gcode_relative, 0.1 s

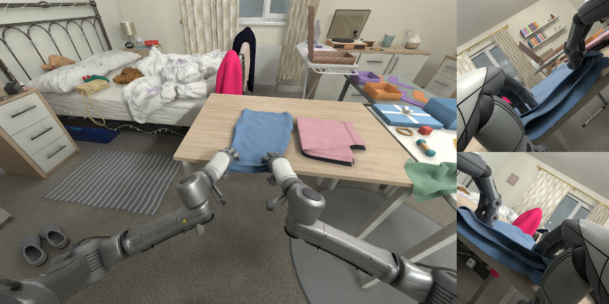R 635 -55 754, 60 23 -76, 72 26 65, 54, tips 13 16 134, 25 86 136, 6 86 135, -12 86 132. L 634 81 754, 61 -22 -76, -72 26 -64, 53, tips 14 -20 134, 25 -88 135, 6 -89 135, -11 -86 132. Base. Camera 138 14 1254, 75 13 -65, 16 -99 0

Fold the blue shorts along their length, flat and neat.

T1 G91 G1 X-0.8 Y-0.1 Z0.1 A0.2 B-0.7 C-0.1 S47.2
T1 M100 (thumb) 1.0 1.0 0.0
T1 M100 (middle) 0.0 -1.5 0.7
T1 M100 (ring) 0.0 -1.0 0.0
T2 G91 G1 X-2.1 Y-0.4 Z0.6 A0.1 B-0.5 C0.0 S47.1
T2 M100 (thumb) 0.6 -3.4 0.7
T2 M100 (index) -0.2 2.0 0.1
T2 M100 (middle) 0.0 1.1 -0.2
T2 M100 (ring) 0.0 2.3 0.0
